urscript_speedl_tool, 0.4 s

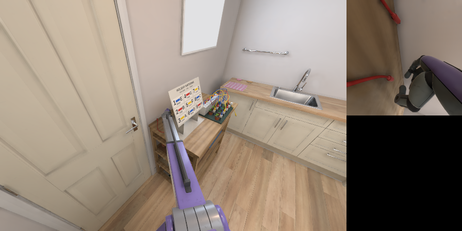R -26 749 1026, 59 61 53, -65 -3 76, 6, tips 18 30 104, 18 66 105, 6 36 86, -9 31 78, -18 32 70. Base. Head -40 36. Camera 1696, 0 59 81, 100 0 0

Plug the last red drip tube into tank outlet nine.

speedl(in_tool([0.016, 0.000, 0.018, -0.03, -0.01, 0.00]), a=5)
rq_move(232)
set_thumb([0.000, -0.003, -0.001])
set_index([0.000, 0.006, 0.000])
set_middle([0.000, 0.000, 0.000])
set_ring([0.000, 0.000, 0.000])
set_little([0.000, 0.000, 0.000])
set_base([0.000, 0.000, 0.000])
set_head([0.00, 0.00])
